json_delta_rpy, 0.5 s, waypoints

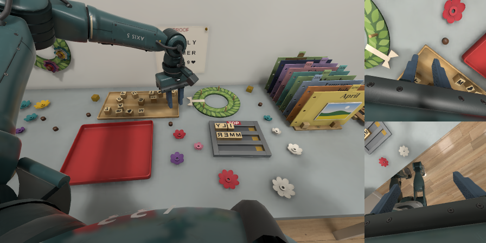R 318 -269 1135, 0 0 -100, 0 -100 0, 110. L 528 220 862, 0 0 -100, -75 66 0, 30. Base. Head 21 46. Camera 105 29 1238, 65 25 -71, 36 -93 0

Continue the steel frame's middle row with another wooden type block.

{"right": {"position": {"x": 0.0, "y": 0.0, "z": 0.1}}, "left": {"position": {"x": 20.9, "y": 116.0, "z": -0.1}, "rotation": {"roll": 0.7, "pitch": -0.1, "yaw": 57.8}}, "base": {"forward": -0.1, "left": 0.1, "turn_left": 0.0}, "head": {"pan": -0.1, "tilt": -0.1}}
